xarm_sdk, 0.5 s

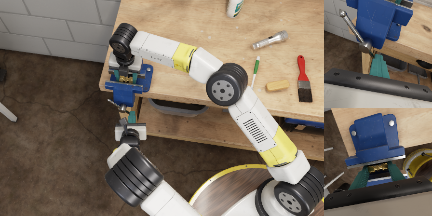R 765 37 114, 5 5 -100, -70 -71 -7, 51. L 664 86 22, 67 -45 -59, -57 -82 -1, 0. Camera 166 307 1261, 33 -24 -91, -59 -81 0
right.set_servo_cartesian([765.1, 36.8, 113.9, -176.1, -0.1, -44.8])
right.set_gripper_position(397)
left.set_servo_cartesian([664.1, 86.2, 22.0, -179.1, -54.1, -35.2])
left.set_gripper_position(0)

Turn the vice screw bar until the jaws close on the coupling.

right.set_servo_cartesian([765.8, 37.3, 112.8, -176.1, -0.1, -44.8])
right.set_gripper_position(320)
left.set_servo_cartesian([725.5, 140.3, 24.4, -180.1, -53.5, -34.7])
